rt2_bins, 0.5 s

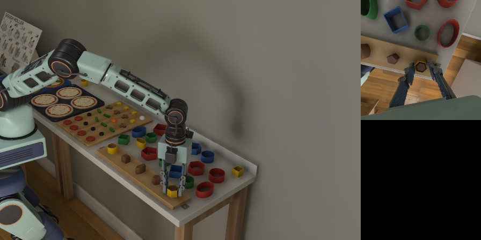R 377 -498 43, 1 0 -100, 62 -78 0, 39. Base. Camera -334 -1490 968, 52 71 -48, 82 -57 5

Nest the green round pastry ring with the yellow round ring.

0 139 132 151 128 128 146 182 128 128 128
